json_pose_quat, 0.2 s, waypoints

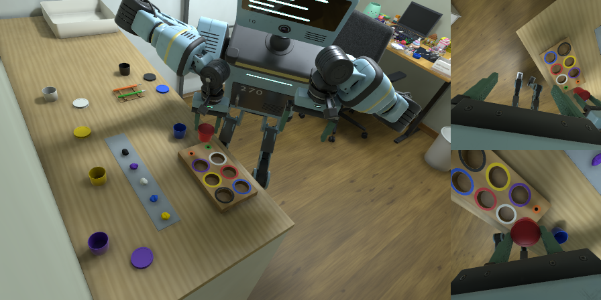R 403 -171 136, 1 -1 -100, 13 -99 1, 55. L 487 112 282, 0 0 -100, 0 -100 0, 110. Base. Camera 1159 -69 791, -72 -2 -70, -18 97 16
{"right": {"position": [0.403, -0.171, 0.136], "rotation": [0.003, 0.998, 0.067, 0.004], "gripper": 0.055}, "left": {"position": [0.487, 0.112, 0.282], "rotation": [0.001, 1.000, 0.001, 0.000], "gripper": 0.110}, "base": [0.000, 0.000, 0.000]}

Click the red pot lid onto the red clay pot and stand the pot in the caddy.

{"right": {"position": [0.403, -0.172, 0.136], "rotation": [0.001, 0.998, 0.067, 0.005], "gripper": 0.044}, "left": {"position": [0.487, 0.112, 0.281], "rotation": [0.000, 1.000, 0.001, 0.000]}, "base": [0.005, 0.001, 0.021]}
